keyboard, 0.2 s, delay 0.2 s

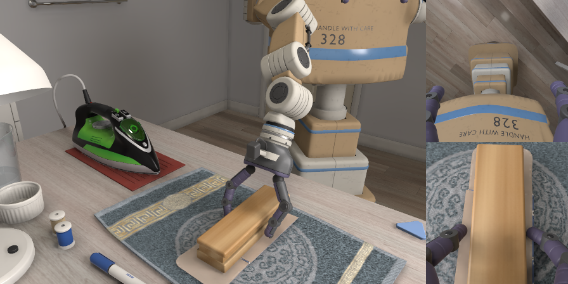R 68 398 532, -31 86 -39, -78 0 63, 73, tips 0 -45 146, 0 45 147. L 396 30 925, 0 100 0, -100 0 -9, 126, tips 0 75 146, 0 -74 147. Camera 1184, 0 41 91, 100 0 0

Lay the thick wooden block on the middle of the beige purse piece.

R> d3 r17 w4 z12 thumb 0 -7 0 index 0 7 0 L> a1
